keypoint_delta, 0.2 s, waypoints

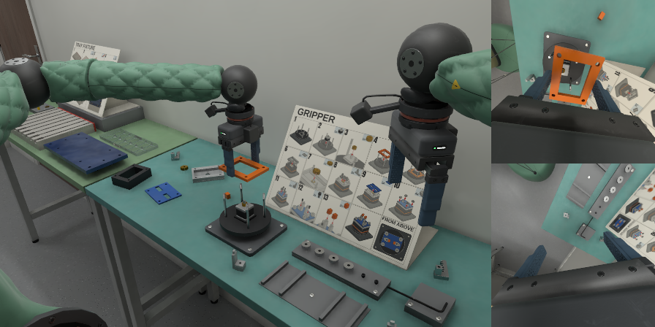R 236 334 515, -1 100 0, -3 0 100, 110. L -30 460 879, 0 100 1, 71 -1 71, 77. Camera 1487, -2 46 89, 100 5 0

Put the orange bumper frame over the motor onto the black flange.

R500500500500500500500500500 L499505474491501493508500504
